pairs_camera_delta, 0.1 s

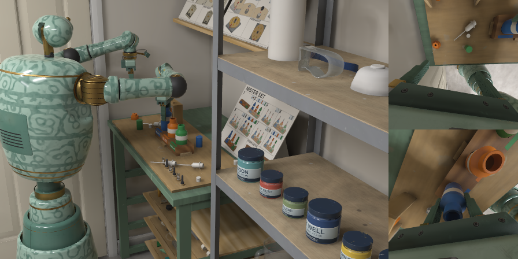R -132 -61 2348, 0 94 35, -29 34 -90, 50. L -308 -230 2465, 1 94 35, 14 35 -93, 110. Base. Camera 873, 0 -94 -35

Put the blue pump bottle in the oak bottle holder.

R: position x=+1 y=+5 z=+2 rotation rx=+0.0 ry=-0.1 rz=+0.4 grip=-6 | L: position x=+0 y=+0 z=+0
